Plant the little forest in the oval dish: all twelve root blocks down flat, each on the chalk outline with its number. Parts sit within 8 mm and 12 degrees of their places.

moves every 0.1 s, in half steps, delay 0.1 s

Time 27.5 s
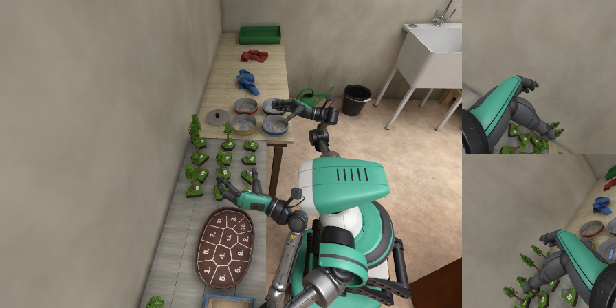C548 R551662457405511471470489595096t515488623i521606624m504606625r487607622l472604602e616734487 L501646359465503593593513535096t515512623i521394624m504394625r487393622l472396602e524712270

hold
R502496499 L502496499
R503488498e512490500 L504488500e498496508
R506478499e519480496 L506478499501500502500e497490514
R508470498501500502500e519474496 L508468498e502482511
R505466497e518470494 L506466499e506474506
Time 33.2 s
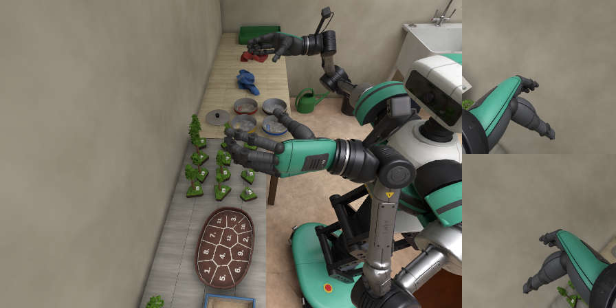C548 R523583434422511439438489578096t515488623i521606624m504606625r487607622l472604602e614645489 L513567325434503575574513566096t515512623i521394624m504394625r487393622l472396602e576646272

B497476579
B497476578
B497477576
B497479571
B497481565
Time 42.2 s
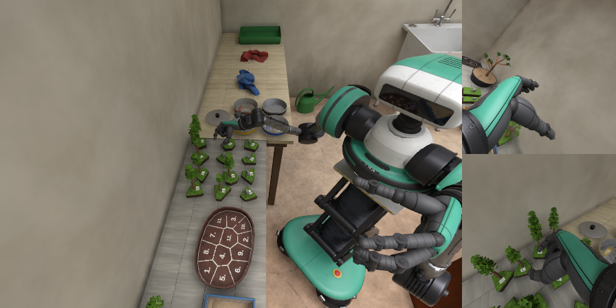C548 R480693447443572460442500582028t515516625i515574625m506543574r490540566l478539560e591706465 L547577289405503532532513594096t515512623i521394624m504394625r487393622l472396602e613663288

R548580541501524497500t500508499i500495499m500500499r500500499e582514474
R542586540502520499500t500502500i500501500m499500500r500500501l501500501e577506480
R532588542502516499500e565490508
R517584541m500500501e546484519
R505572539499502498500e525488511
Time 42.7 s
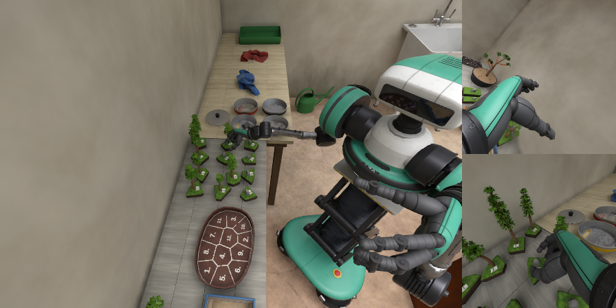C548 R491716460438573473459499591021t515522624i516572625m506543574r490540566l479539560e612708462 L547577288405503532532513594096t515512623i521394624m504394625r487393622l472396602e613664288

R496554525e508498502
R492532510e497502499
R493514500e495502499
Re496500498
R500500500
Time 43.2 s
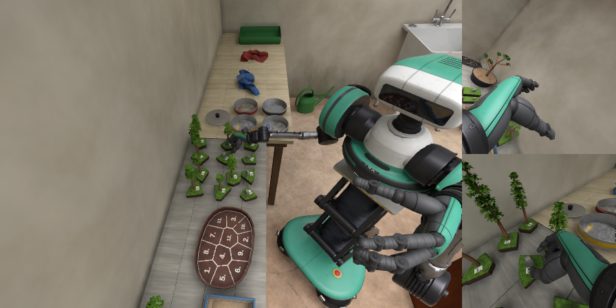C548 R490728465438573473460500592023t515520624i516573625m506543574r490540567l479539560e615707463 L547577289405503532532513594096t515512623i521394624m504394625r487393622l472396602e613663288

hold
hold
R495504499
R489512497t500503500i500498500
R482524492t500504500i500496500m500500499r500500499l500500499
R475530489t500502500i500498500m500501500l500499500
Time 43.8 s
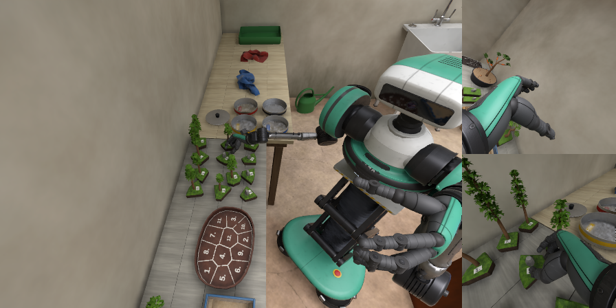C548 R489730465438574473460500592021t515522624i516572625m506543574r490540567l479539560e614707463 L547577289405503532532513594096t515512623i521394624m504394625r487393622l472396602e613664288

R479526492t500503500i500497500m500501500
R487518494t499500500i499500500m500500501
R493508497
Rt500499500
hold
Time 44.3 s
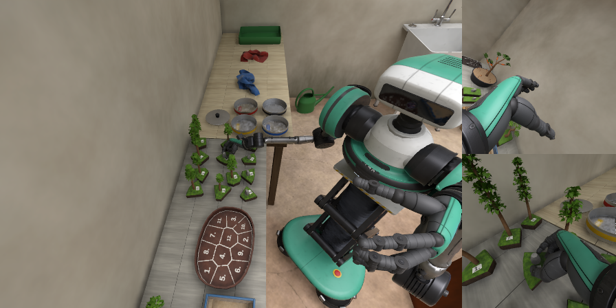C548 R485736463438574473460500592018t515523624i515570625m506544575r490540566l479539560e610709460 L547577289405503532532513594096t515512623i521394624m504394625r487393622l472396602e613664288

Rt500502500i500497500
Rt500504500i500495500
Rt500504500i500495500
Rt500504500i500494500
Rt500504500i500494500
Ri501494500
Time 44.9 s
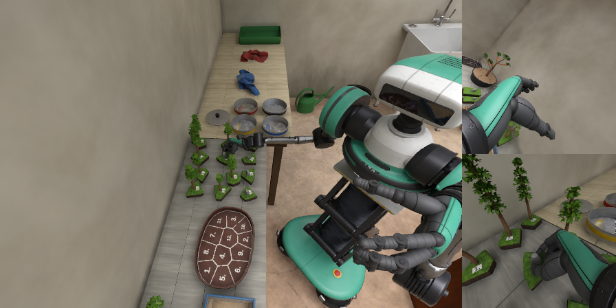C548 R485736463438574473460500592010t515528624i515564626m506543575r490540566l479539560e610709460 L547577289405503532532513594096t515512623i521394624m504394625r487393622l472396602e613664288

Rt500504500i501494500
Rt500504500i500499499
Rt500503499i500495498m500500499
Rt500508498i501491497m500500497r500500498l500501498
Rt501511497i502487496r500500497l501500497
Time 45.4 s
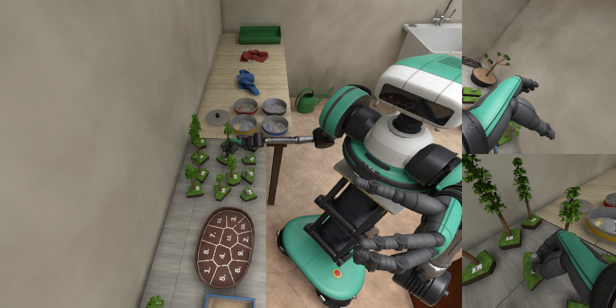C548 R485736463438574473460500592006t515531624i516560625m506544574r490540566l479539560e610709460 L547577289405503532532513594096t515512623i521394624m504394625r487393622l472396602e613664288

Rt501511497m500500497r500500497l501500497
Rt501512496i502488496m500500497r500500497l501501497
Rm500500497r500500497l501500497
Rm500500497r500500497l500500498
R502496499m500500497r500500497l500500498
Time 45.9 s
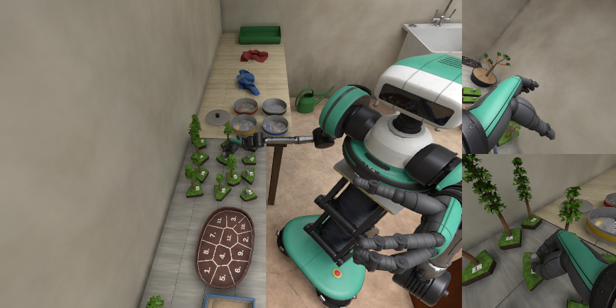C548 R485736463438574473460500592005t515531624i516558625m506544570r490540561l479540555e610709460 L547577289405503532532513594096t515512623i521394624m504394625r487393622l472396602e613664288

R503488498
R508478493500502500500m500500497r500501498l500501498
R522468478500506500500e511500498
R538460459500510500500m500500497r500501498e518494510
R549462438500512500500e517488518
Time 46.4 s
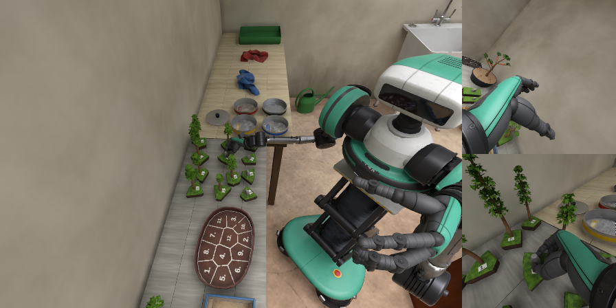C548 R488731460437574475463500593005t515531624i516558625m506544565r490541558l479540552e611709460 L547577289405503532532513594096t515512623i521394624m504394625r487393622l472396602e613664288

R552470420500510500500t502512497m500501498r499501499l500501499e513490511
R546480405500502500500e502494508
R534488401499494498500e495502499
R520496404499488498500r500502499e488508488
R507498410500482500500e485508486
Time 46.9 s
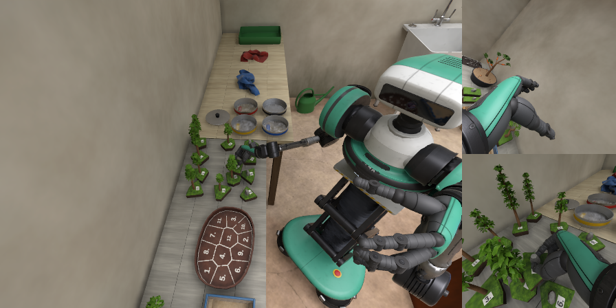C548 R499725437437574477465500594006t515531624i516558625m507545563r490542556l478541551e614708462 L547577289405503532532513594096t515512623i521394624m504394625r487393622l472396602e613664288

R499498417500478500500e479508489
R497498420500476500500e474508492
R493498425500476500500e473506493
R490494429498476501500e471504494
R488492433498476501500e466504494
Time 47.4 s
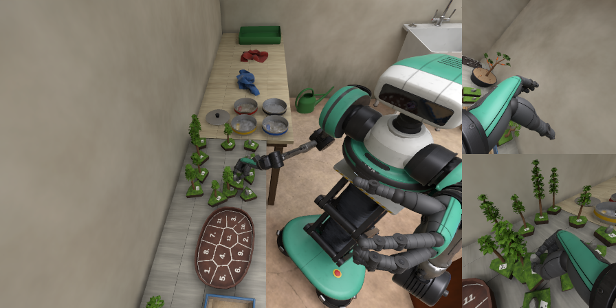C548 R498724415442574465447499585006t515531624i516558625m507545563r490543556l478541551e608710459 L547577289405503532532513594096t515512623i521394624m504394625r487393622l472396602e613664288

R487490431499474498500e463504492
R482480422500470500500e452504489
R477472414500466500500e442502485
R474472406500466500500e436502478
R474472401498468501500e433500470
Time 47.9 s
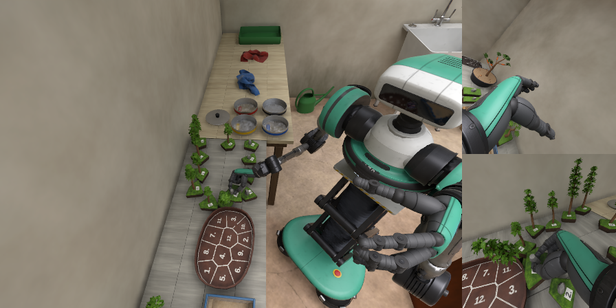C548 R494720393454574451427499568006t515531624i516558625m507545563r490543556l478541551e596711456 L547577289405503532532513594096t515512623i521394624m504394625r487393622l472396602e613664288

R477482399500472500500
R481488397500476500500
R484496395498480501500
R484502395498486501500
R487506396e462496425
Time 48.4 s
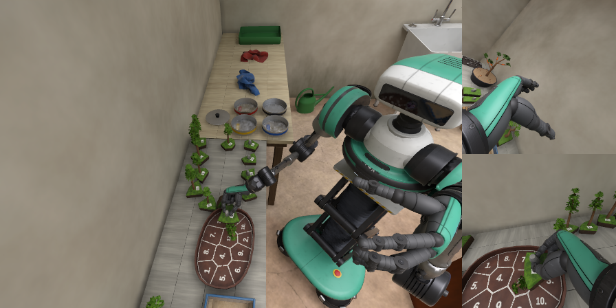C548 R488717364466574442413499549006t515531624i516558625m507545563r490543556l478541551e580712443 L547577289405503532532513594096t515512623i521394624m504394625r487393622l472396602e613664288

R488508393e463490422
R486510394e455480429
R486510394500504500500e447470431
R485512397500506500500e441460433
R486512399499508498500e441452433
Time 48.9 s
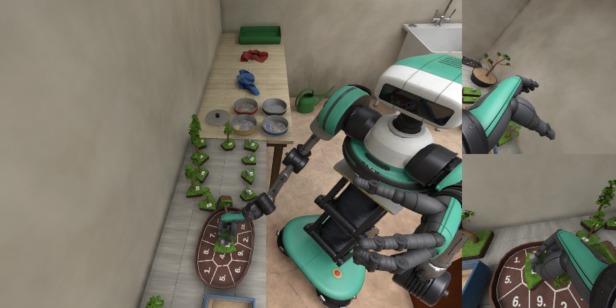C548 R484719338467574442413499549006t515531624i516558625m507545563r490543556l478541551e568707423 L547577289405503532532513594096t515512623i521394624m504394625r487393622l472396602e613663288

R486512410499508498500e450450435
R488512426500508500500t503513496i502490497e464454440
R493508449e481466453
R496504470498502501500e494480471
R500500488
